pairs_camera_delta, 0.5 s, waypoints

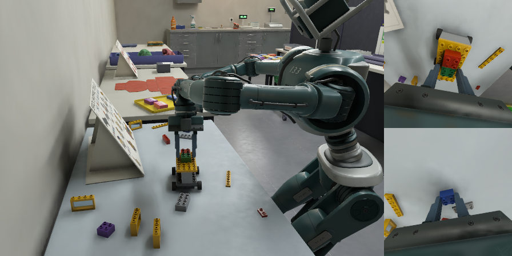R -20 -7 1447, -15 99 4, 90 15 -42, 30. L -19 83 996, 1 100 3, 100 -1 6, 40. Base. Camera 533, 0 -93 -36

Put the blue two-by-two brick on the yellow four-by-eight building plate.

R: position x=+3 y=-8 z=-23 rotation rx=+0.1 ry=+0.0 rz=+0.2 grip=-30 | L: position x=-2 y=-22 z=-15 rotation rx=+0.0 ry=+0.0 rz=+0.1 | base forward=+0 left=+0 turn_left=+0.0
